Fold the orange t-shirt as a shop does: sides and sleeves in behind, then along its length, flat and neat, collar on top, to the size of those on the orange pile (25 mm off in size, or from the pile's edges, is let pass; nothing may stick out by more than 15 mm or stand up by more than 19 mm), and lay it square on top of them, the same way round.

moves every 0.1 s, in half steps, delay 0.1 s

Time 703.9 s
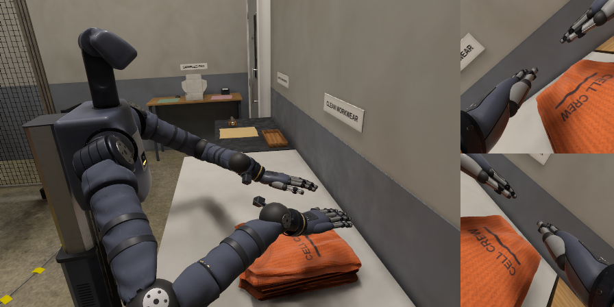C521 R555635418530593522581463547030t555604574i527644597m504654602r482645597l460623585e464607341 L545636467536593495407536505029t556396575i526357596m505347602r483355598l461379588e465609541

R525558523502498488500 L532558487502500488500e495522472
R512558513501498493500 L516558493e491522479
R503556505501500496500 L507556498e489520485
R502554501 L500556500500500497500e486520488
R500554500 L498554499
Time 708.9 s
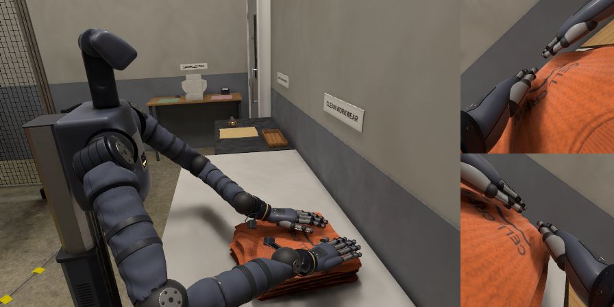C521 R563659414538590524576456547030t555604574i527643597m504654602r482645598l460623585e465610344 L549659450544590495411544509029t555396575i526357597m504346602r483355598l460378586e463620523

hold
R500498500 L497500500
R500486500 L482494503l499499498
R500470500 L464486506
R499460502 L448482509499500502500l500499499
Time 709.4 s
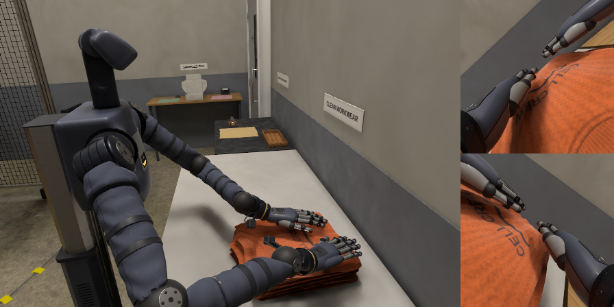C521 R563658414537590524576456547030t555604574i527643597m504653602r483644598l460623585e465609344 L548659451544590495411544509029t555396575i526357597m504346602r483355598l460376585e462620524

R499456502 L438482508l500499499e481508531
R500454500 L431484510500498503500e480508530
R500456500 L424486509500498503500l500499499e474512528
R498460499 L418490510e468516528
R496464499499500502500 L417494511499498502500e465518526
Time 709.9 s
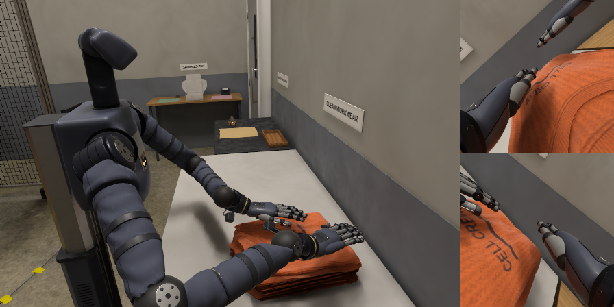C521 R564646415538590524576456547030t555604574i527643597m504653602r483644598l460623585e466605341 L530654453543590495410543508029t555396575i526357597m504346602r483355598l460376584e456623533

R490466499499500504500 L414500511e462520523
R485466493499500504500 L414504511500498503500e461518522
R478466489499502507500 L417506511e460518519
R472468487498502509500 L421510509500500503500e462518517
R465470486498502512500 L427512509e463516516
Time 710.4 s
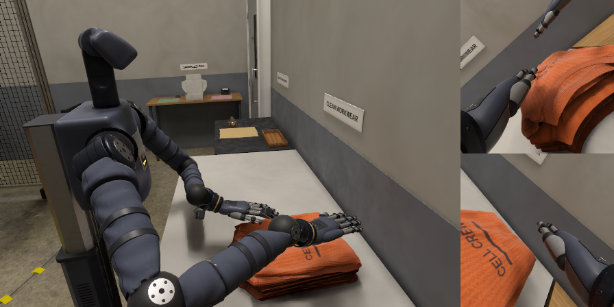C521 R560636413534591522578459547030t555604574i527643597m504653602r483644598l460623585e465599337 L507654456542591495410542506029t555396575i526357597m504346602r483355598l460376584e445628539

R459470484497502513500 L435512508499498502500e464514512
R454474480496502515500 L444514508e468512510
R450476476497504516500 L456516505500500503500
R448480475499504517500 L476524503
R445484475496502517500 L492532501
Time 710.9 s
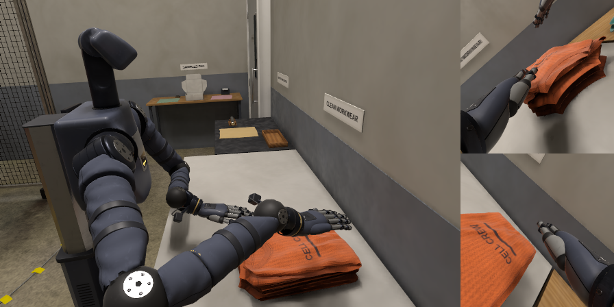C521 R548629407523595519584470546030t555604574i527643597m504653602r483644598l460623585e461588329 L490657458541591494409541505029t555396575i526357597m504346602r483355598l460376584e436632543

R445488475494504519500 L500534500
R445490475497504519500 L500532500
R447492476496502517500 L499528502
R450494479497502516500 L500522500
R456496481498504514500 L500514500e503498500
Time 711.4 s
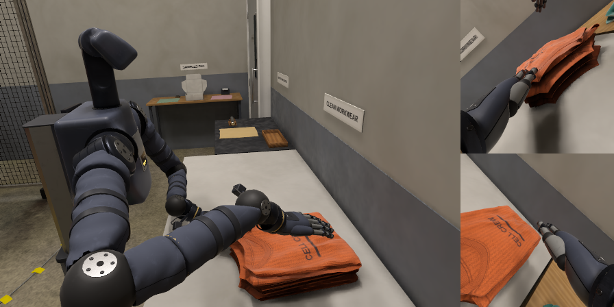C521 R534626401509598515589485544030t555604574i527643597m504653602r483644598l460623585e453574323 L489665458540592495409540506029t555396575i526357597m504346602r483355598l460376584e432633543

R465498483497502513500 L500508500
R479500490 L500504500
L500502500
L500494500r499500500
L500486500
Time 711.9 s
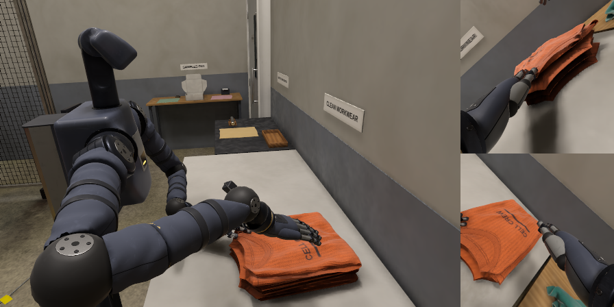C521 R524625397500599513590495542030t555604574i527643597m504653602r483644598l460623585e449567321 L489668458540591494409541506029t555396575i526357596m504346601r483355598l460376584e433633543

L502480501
L504476501
L507472501
L510468501
L515468504
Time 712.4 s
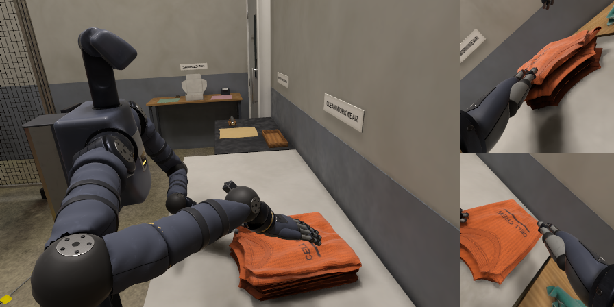C521 R524625397500599513590495543030t555604574i527643597m504653602r483644598l460623585e449567321 L490662459540591494409540506029t555396575i526357597m504346602r482355598l460376584e434632543

L523468507500500503500e526486504
L531464510500500506500
L534456513501500508500
L531452516501498511500
R500500500 L530446517498498512500
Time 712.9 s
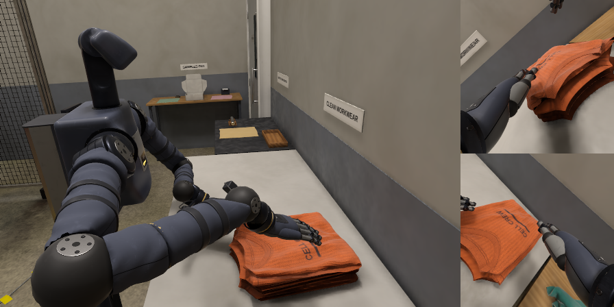C521 R524625397500599513590495543030t555604574i527643597m504653602r483644598l460623585e449567321 L497652461536593495407537506029t555396575i526357597m504346602r482355598l460376584e440629544

L529444519498498514500e538472508
L526444522497498516500e538470508
L525446523494496519500e533474507
L523448525494496519500
L519450524494494519500
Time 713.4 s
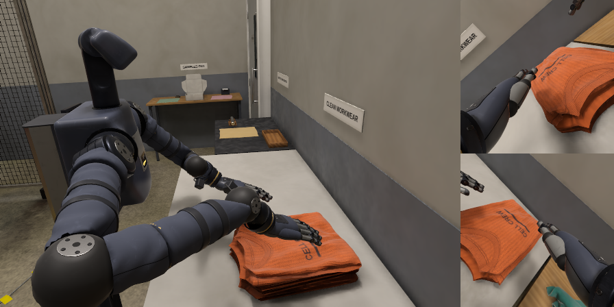C521 R524625397500599513590495543030t555604574i527643597m504653602r483644598l460623585e449567321 L504638466522597493403522502029t555396575i526357597m504346602r482355598l460376584e450622545

L513456524494494519500
L509462521496496517500
L507470516497496513500
L502484510498498509500
L500496503
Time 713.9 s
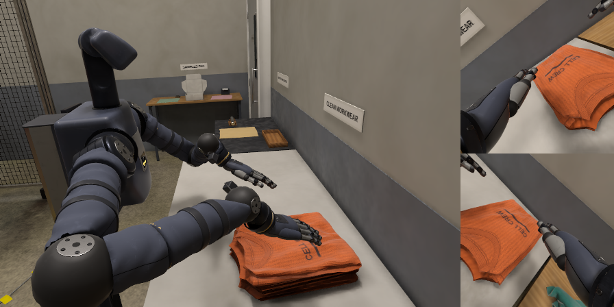C521 R524625397500599513590495543030t555604574i527643597m504653602r483644598l460623585e449567321 L507626472507599488400506497029t555396575i526357597m504346602r482355598l460376584e456617546

hold
hold
L494508492501500493500
L486516486503500487500
L480522480506500484500
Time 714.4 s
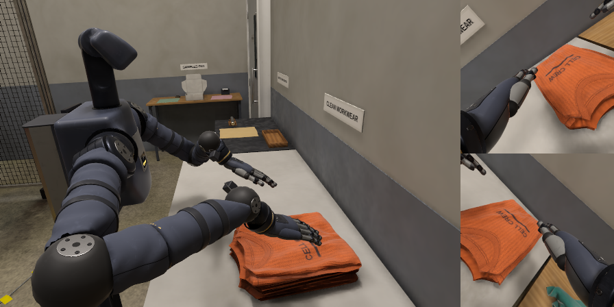C521 R524625397500599513590495543030t555604574i527643597m504653602r483644598l460623585e449567321 L507626472507599488400507497029t555396575i526357597m504346602r482355598l460376584e455617545

L477526478506500481500
L474532475506500481500
L471536475506500481500e482518493
L468540476506500481500
L467544477504502483500
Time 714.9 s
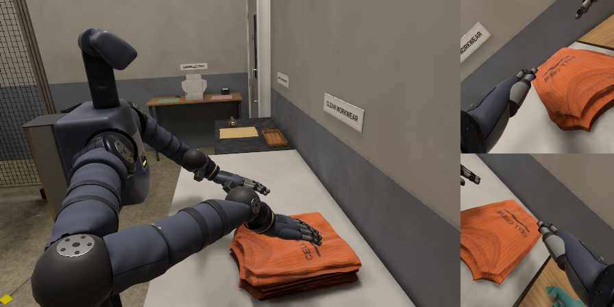C521 R524625397500599513590495543030t555604574i527643597m504653602r483644598l460623585e449567321 L501634466524597494403524498029t555396575i526357597m504346602r482355598l460376584e451622543

L466546479504502485500
L465546483503500487500
L465546483501500490500
L466546487501500493500e477516496
L469544490500500494500
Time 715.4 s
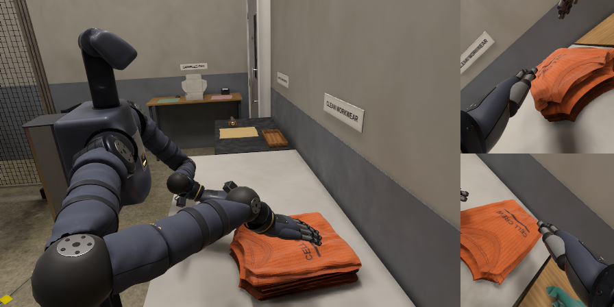C521 R524625397500599513590495543030t555604574i527643597m504653602r483644598l460623585e449567321 L492646460537593497407537500029t555396575i526357597m504346602r482355598l460376584e443629541

L471540491500500494500
L474536494
L478528495
L488516498500500500500
hold
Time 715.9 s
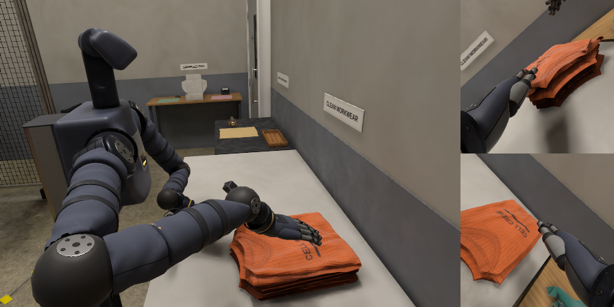C521 R524625397500599513590495543030t555604574i527643597m504653602r483644598l460623585e449567321 L484657458541591497409541500029t555396575i526357597m504346602r482355598l460376584e437632540

hold
hold
hold
L503504500507496501500
L504510501516494503500
L506512500519494506500e515504470
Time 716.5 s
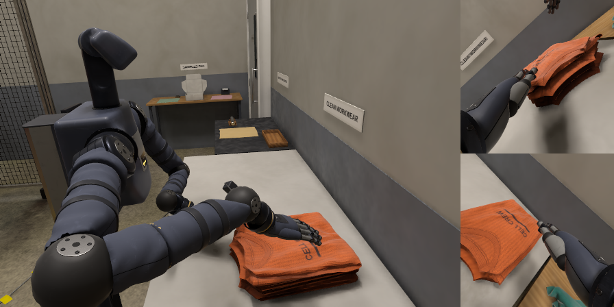C521 R524625397500599513590495543030t555604574i527643597m504653602r483644598l460623585e449567321 L484658458541591498409541500029t555396575i526357597m504346602r482355598l460376584e437633539

L506512500516494506500e516502472
L503518500510496503500
L499524502504498501500
L499526502
L499522502
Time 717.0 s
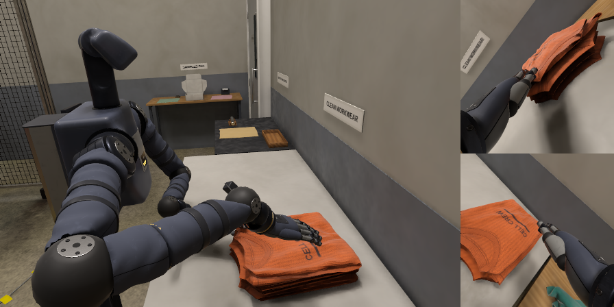C521 R524625397500599513590495543030t555604574i527643597m504653602r483644598l460623585e449567321 L485663458537592512407538500029t555396575i526357597m504346602r482355598l460376584e438634534

L500516500
L500508500
L499504502
L498502506
L496500507
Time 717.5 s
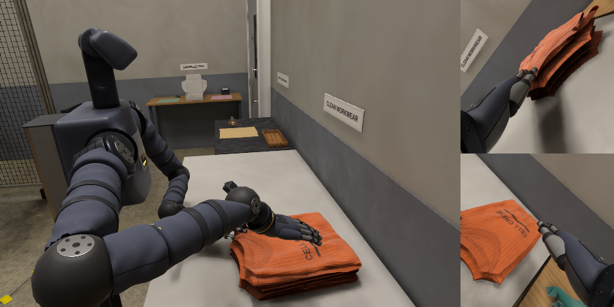C521 R524625397500599513590495543030t555604574i527643597m504653602r483644598l460623585e449567321 L485666459538592512407538500029t555396575i526357597m504346602r482355598l460376584e437635534

L495500509
L494500510
L495500509
L495500509m500501501
L496500507
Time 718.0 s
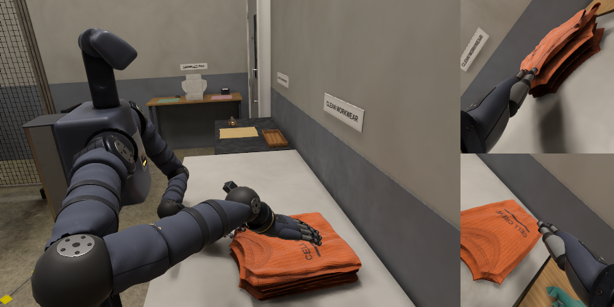C521 R524625397500599513590495543030t555604574i527643597m504653602r483644598l460623585e449567321 L484666461538592512407538500029t555396575i527357596m504346602r482355598l460376584e436634536

L498500506
L499502504
hold
Li500500501
L500496500m500500499
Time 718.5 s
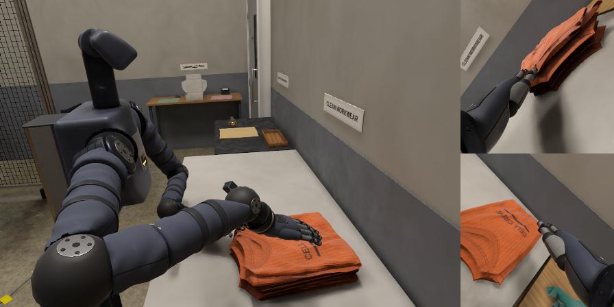C521 R524625397500599513590495543030t555604574i527643597m504653602r483644598l460623585e449567321 L483667462537592512407538500029t555396575i527357596m504347602r482355598l460376584e435634538

L500486500i500500501e508494499
L502478501e511494499
L502474501e511496499
L506468502i500500499m500500501
L512464502i500499499
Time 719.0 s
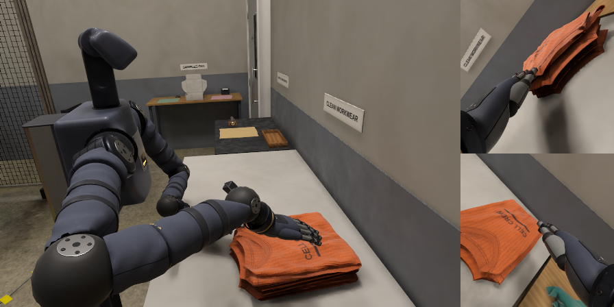C521 R524625397500599513590495543030t555604574i527643597m504653602r483644598l460623585e449567321 L483663462537592512407538500029t555396575i527356597m504347601r482355598l460376584e437633538

L516470503502500501500i500500499
L520474507500500503500
L526470509500500506500i500501501
L531464513500500506500
L534460513499500507500e527480505
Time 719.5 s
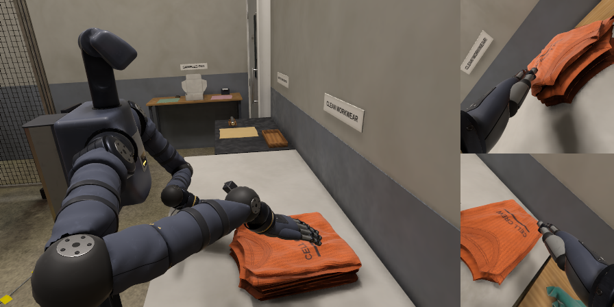C521 R524625397500599513590495543030t555604574i527643597m504653602r483644598l460623585e449567321 L487655463536593512407536500029t555396575i527357597m504347602r482355598l460376584e441631538

L534458513498500509500e530478505
L534456513497500510500
L532454514495500512500
L531454516492500512500
L531454516488500514500
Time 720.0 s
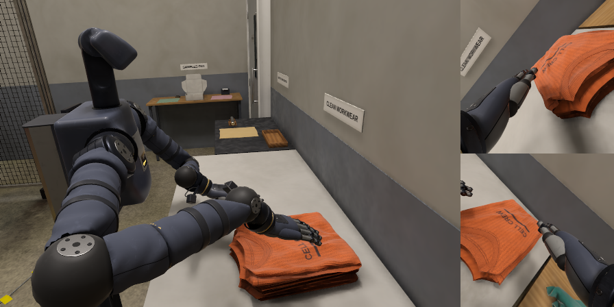C521 R524625397500599513590495543030t555604574i527643597m504653602r483644598l460623585e449567321 L496643467528596510404528500029t555396575i527357597m504347602r482355598l460376584e448626539

L531456516486500514500
L527458515486500514500
L522462514486500514500e515482510
L519466511484500513500
L515472510485500511500
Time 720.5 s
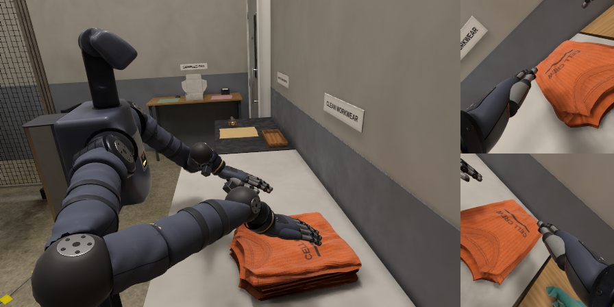C521 R524625397500599513590495543030t555604574i527643597m504653602r483644598l460623585e449567321 L504631471513599497401513497029t555396575i527357597m504347602r482355598l460376584e453622542

L512478508487500510500
L506486505492500506500
hold
L500500500
hold
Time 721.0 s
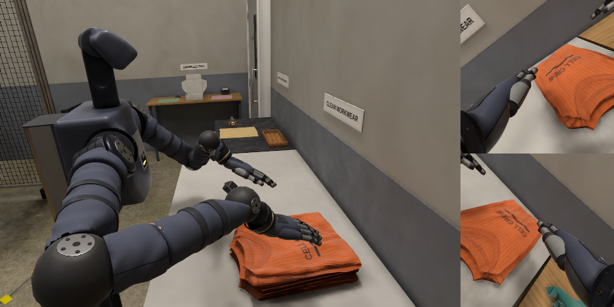C521 R524625397500599513590495543030t555604574i527643597m504653602r483644598l460623585e449567321 L507626472505599488400505497029t555396575i527357597m504347602r482355598l460376584e454620543

hold
Lt511508504i499505505m500502502r501500500
Lt523532520i497513513m500510510r501506506l501501501
Lt515562538i495527522m500524517r503514513l504507508
Lt481586546i496528520m500537519r504530520l507510511
Lt442587531i497519512m500535512r504524515l510516515
Lt446559513i499514507m500523506l507511510
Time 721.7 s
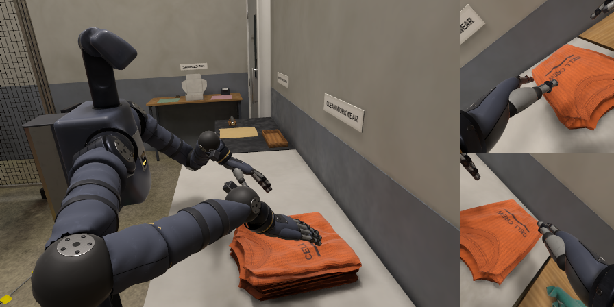C521 R524625397500599513590495543030t555604574i527643597m504653602r483644598l460623585e449567321 L507626472506599488400505497061t573452611i522380618m504371620r485370611l464381591e454620543

Lt469529500r501512505
Lt492512497l502505503
Lt494504498
Rt509494503i499496504m500498501
Rt523471519i498490511m500489510r500496505l501499502
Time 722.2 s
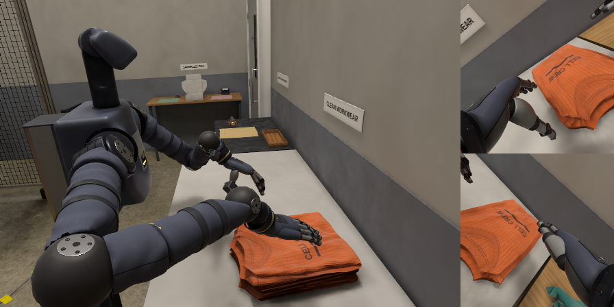C521 R524625397500599513590495543030t555604574i527643597m504653602r483644598l460623585e449567321 L507626472506599488400505497096t520512623i521394624m504394625r487393622l472398604e454620543

Rt517441537i496474521m500472518r502484514l503494507
Rt485416546i496472520m500469517r503478517l507489512
Rt443414534i496474515m500471512r504471517l509487513
Rt445438514i498485507m500481506r503485508l509486512
Rt467470501m500487503r502485506l505492506
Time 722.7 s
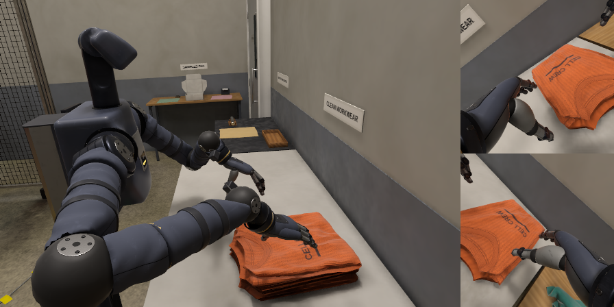C521 R524625397500599513590495543070t566536617i523616619m504624621r485626613l465615594e449567321 L507626472506599488400505497096t515512623i521394624m504394625r487393622l473399604e454620543

Rt491486497l502496503
Rt494494498
R500494494500502500500 L498494509
R500488487500504503500m500499500 L493488520500498500500
R500484482t498500500 L490484528497496500500
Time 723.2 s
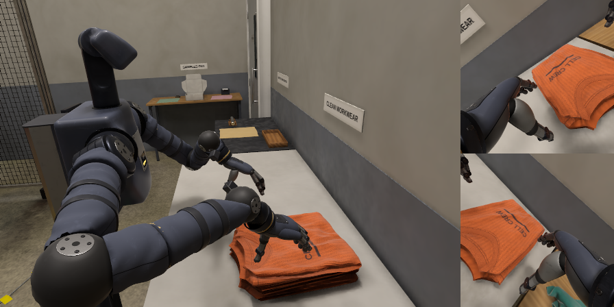C521 R524625396500599513591495542096t517487623i521606624m504607625r488607622l471605602e449566320 L507625473506599488400505497096t515512623i521394624m504394626r487393622l473399604e454620543

R499480476502504501500 L487482534497496500500
R499478470502504501500 L488478539499496502500
R499476470500504503500 L487478544499496502500
R500474469500506503500 L485476545500496500500
R500472466502506504500 L485474545498494499500
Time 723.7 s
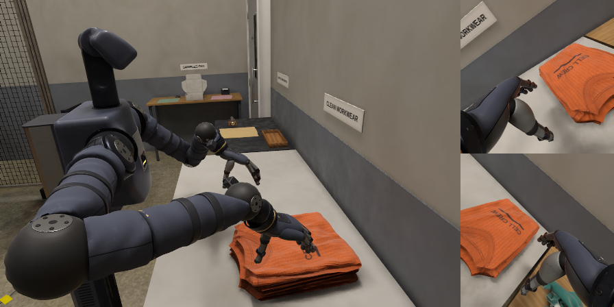C521 R524619389498599514592496539096t515488623i521606624m504606625r488607622l472605602e444558319 L503620483506599486400505493096t515512623i521394624m504394626r487393622l473399604e450619550

R500472466502504504500 L486474548497494500500
R500472466502504501500 L486474548499494502500e485482537
R500474466502504501500 L485474545499494502500e488472542
R500476469502504504500 L485474542499496502500e486464551
R500478472502506504500 L486478541499496502500e485458552
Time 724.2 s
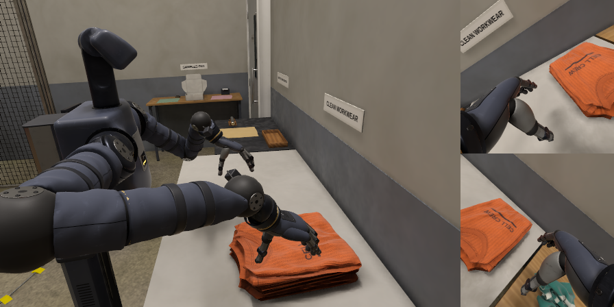C521 R524611380496599515594498534096t515487623i521606624m504606625r488607622l472605602e438548319 L499613495506599485401504487096t515512623i521394624m504394626r487393622l473399604e446614560

R500478472 L489480538499496502500e481458550
R499482476499502502500 L490482533497496500500e480468536
R498486480500504503500 L491484526498496499500e484480525
R499490489 L494492516
R501496496500500500500
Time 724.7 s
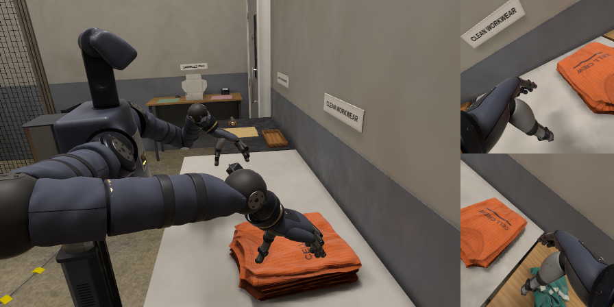C521 R524606373494598516595500530096t515487623i521606624m504606625r488607622l472605602e435544320 L496607505507598483402504483096t515512623i521394624m504394626r487393622l473399604e441605571

hold
hold
R499500502
hold
hold
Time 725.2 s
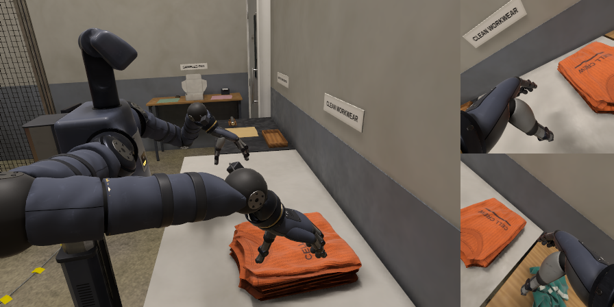C521 R524606372494598517595500530096t515487623i521606624m504606625r488607622l472605602e434544320 L496607506507598484402504483096t515512623i521394624m504394626r487393622l473398604e440604572

hold
hold
hold
hold
hold
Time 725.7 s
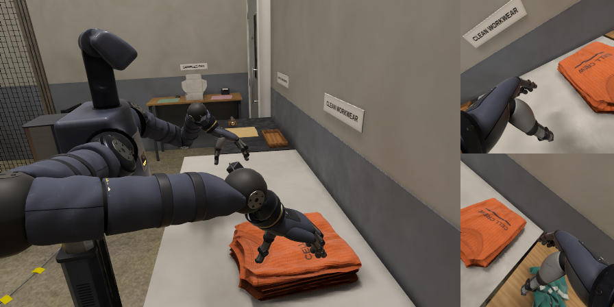C521 R524606372494598516595500530096t515487623i521606624m504606625r488607622l472605602e434544320 L496607506507598484402504483096t515512623i521394624m504394626r487393622l473398604e440604572

hold
hold
